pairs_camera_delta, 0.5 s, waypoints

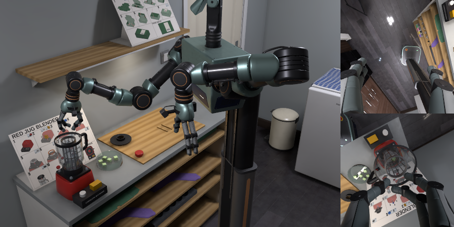R -465 64 1664, -24 86 46, -87 2 -49, 15, tips 0 -23 146, 12 23 146, -12 -6 136. L 47 88 1243, 2 89 46, -34 -43 84, 126, tips 0 75 145, 12 -74 147, -12 -74 147. Base. Camera 1158, -2 -89 -46

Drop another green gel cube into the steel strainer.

R: position x=+31 y=-45 z=+32 rotation rx=-18.2 ry=+20.5 rz=+25.3 grip=+1 thumb thumb_x=+0 thumb_y=+0 thumb_z=+0 index index_x=+0 index_y=-1 index_z=-1 middle middle_x=+0 middle_y=+0 middle_z=+0 | L: position x=+1 y=-1 z=+0 rotation rx=+0.0 ry=+0.0 rz=+0.1 | base forward=+0 left=+0 turn_left=+0.0
